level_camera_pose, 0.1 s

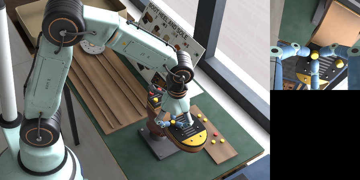R 132 920 738, 0 100 0, 91 0 42, 23, tips 0 -20 132, 17 9 132, -17 10 132. Base. Camera 1947, 0 72 70, 100 -1 0
R533730435500600500591500542023t500500500i500500500m500500500 B500500500

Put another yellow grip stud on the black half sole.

R534726436500600500591500542025t500499501i501501501m499501501
